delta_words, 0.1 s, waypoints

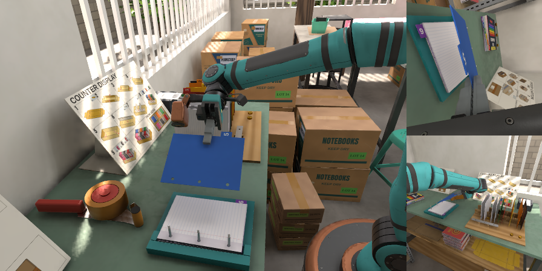R -9 380 615, -19 45 -87, -10 -89 -44, 1. Base. Camera 1369, -3 51 86, 100 5 0

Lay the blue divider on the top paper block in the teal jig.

R left 3 down 58 near 84 tipnear 11 cw 1 tipleft 2 close 1 B501500500
